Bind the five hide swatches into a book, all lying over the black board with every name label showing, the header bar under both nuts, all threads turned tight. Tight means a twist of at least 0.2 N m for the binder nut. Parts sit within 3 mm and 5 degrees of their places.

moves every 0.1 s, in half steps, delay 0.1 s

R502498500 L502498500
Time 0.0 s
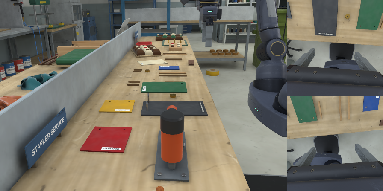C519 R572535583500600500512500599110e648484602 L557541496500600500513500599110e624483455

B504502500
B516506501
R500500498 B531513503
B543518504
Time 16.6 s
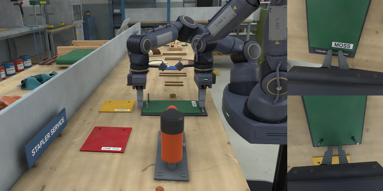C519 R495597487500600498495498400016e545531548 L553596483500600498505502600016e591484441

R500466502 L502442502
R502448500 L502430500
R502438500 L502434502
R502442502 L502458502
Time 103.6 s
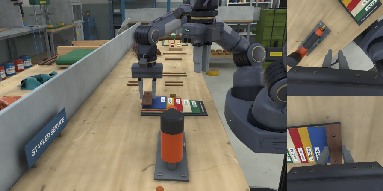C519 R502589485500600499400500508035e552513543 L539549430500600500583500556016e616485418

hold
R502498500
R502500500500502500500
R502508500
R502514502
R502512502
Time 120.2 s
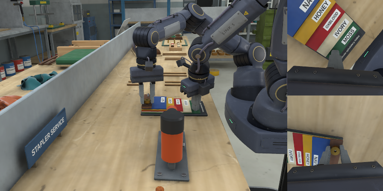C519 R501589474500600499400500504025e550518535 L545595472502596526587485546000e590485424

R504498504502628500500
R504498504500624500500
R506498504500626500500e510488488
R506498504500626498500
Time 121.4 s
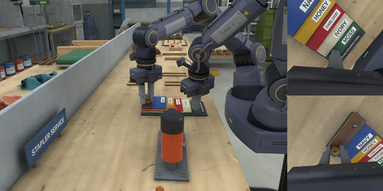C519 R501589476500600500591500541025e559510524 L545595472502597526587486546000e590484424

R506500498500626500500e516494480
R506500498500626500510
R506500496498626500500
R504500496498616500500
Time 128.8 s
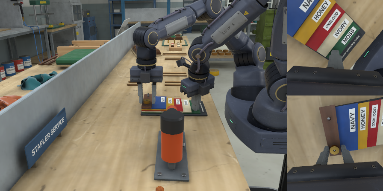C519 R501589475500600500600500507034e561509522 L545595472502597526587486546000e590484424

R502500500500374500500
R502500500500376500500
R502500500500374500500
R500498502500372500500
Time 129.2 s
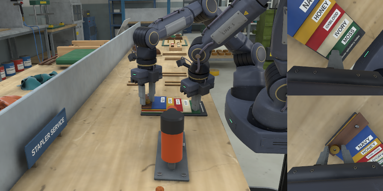C519 R501589475500600500558500582034e557511526 L545595472502597526587486546000e590484424

R502498500500372500500
R502498500500372500500
R502500500500374500500e480516522
R502500502500376500500
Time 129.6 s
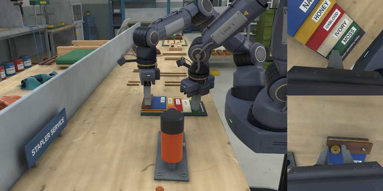C519 R501589475500600500472500596034e554513530 L545595472502597526587486546000e590484424

R502500502500374500500
R502498500500374500500
R502498500500374500500
R502498500500372500500
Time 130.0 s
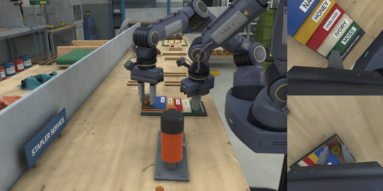C519 R501589475500600500408500539034e551516534 L545595472502597526587486546000e590484424

R502500502500376500500
R502500502500376500500
R502500502500374500500e484520516
R502500500500374500500
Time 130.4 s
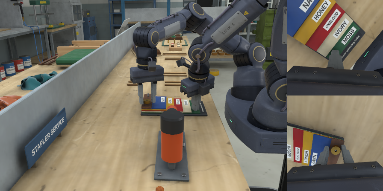C519 R502589475500600500412500453034e549520537 L545595472502597526587486546000e590484424

R502500502500374500500
R502498502500374502479
R502498502500376502500
R502498502500396500500
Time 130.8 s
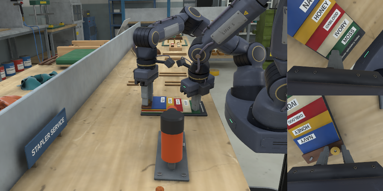C519 R502589475500600500481500402034e546522539 L545595472502597526587486546000e590484424

R502500500500474500500e494510502
R500500500500562500500
R502500498498612500500
R500500500498626500500
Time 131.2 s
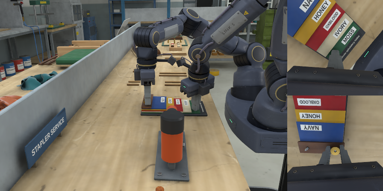C519 R502589475500600500483500401025e547522539 L545595472502597526587486546000e590484424

R500500500500628500500
R500498502500624500500
R502498502500626500500e510488490
R502498502500628500500
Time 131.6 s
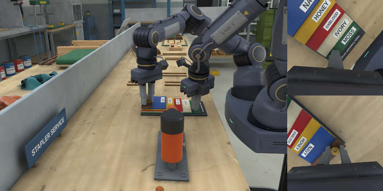C519 R501589475500600499413500452025e549519536 L545595472502596526587486546000e590484424

R502500504500626500500
R504500504500626500500
R504500504502626498500
R506500504502626498500
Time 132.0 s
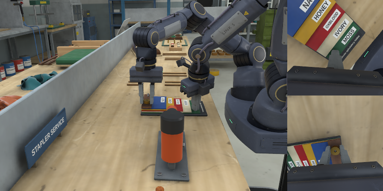C519 R501589475499600499407500538025e552516533 L545595472502596526587486546000e590485424

R506500504500624498500
R506500504500626498500
R508500504500626498500e512490486
R508500502500628498500e512490486
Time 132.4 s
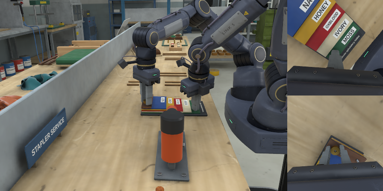C519 R500589475499600500471500596025e555513530 L545595472502596526587486546000e590485424

R508500502500626498500
R508500500500624498500
R508500500500626498500
R508500500498624498500
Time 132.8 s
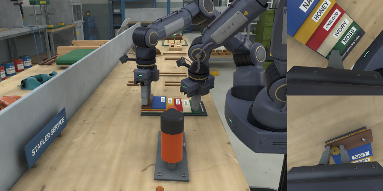C519 R501589475499600500547500588025e557511527 L545595472502597526587486546000e590484424

R508500498498624498500
R508500498500624500500
R508500498500626500500
R506500496500628500510
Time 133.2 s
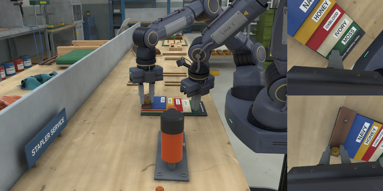C519 R501589476500600500600500509025e562509521 L545595472502597526587486546000e590484424

R506500496498628500509e514498478
R506500496498618500500
R504498500500576500500
R502498500500532500500
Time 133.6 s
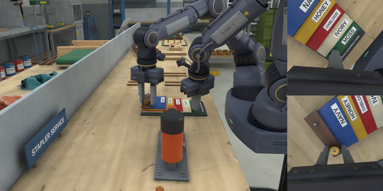C519 R502590475500600500573500432034e565508517 L545595472502597526587486546000e590485424

hold
hold
hold
hold
R502498502500450500500
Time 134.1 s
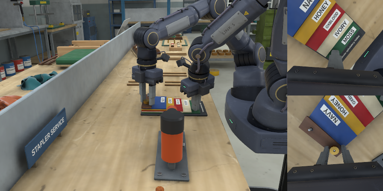C519 R502589475500600500569500427034e565508516 L545595472502596526587486546000e590485424

R500498502500400500500
R500498502500378500500
R500498502500374500500
R502498502500376500500
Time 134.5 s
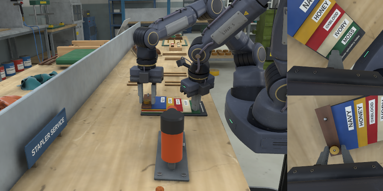C519 R502589475500600500600500495034e562509521 L545595472502597526587486546000e590485424

R500498500500372500500
R500500500500374500500
R502500500500374500500e478510526
R502500502500374500500
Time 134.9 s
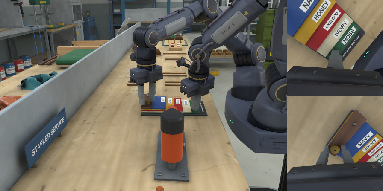C519 R501589475500600500565500576034e558511525 L545595472502597526587486546000e590485424

R502500502500376500500
R502500500500376500500
R502498500500374500500
R502498500500374500500
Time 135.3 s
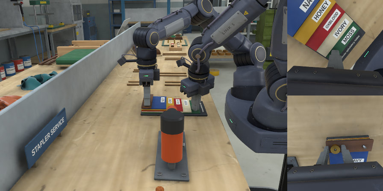C519 R501589475500600500483500599034e555513530 L544595472502597526587486546000e590484424

R502498500500374500500
R502498500500376500500
R502498500500374500500
R502500502500374500500e482520518
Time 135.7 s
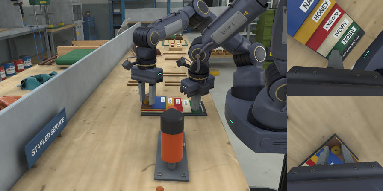C519 R501589475500600500413500550034e552515533 L544595472502597526587486546000e590484424

R502500502500372500500
R502500502500374500500
R502498500500374500500
R502500500500372500500
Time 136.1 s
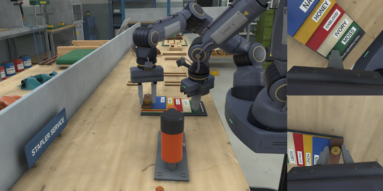C519 R502589475501600500407500464034e549519536 L544595472502597526587486546000e590484424

R502500502500372500500
R502500502500374500500e488518516
R502498502500376500479
R502498502500378500500
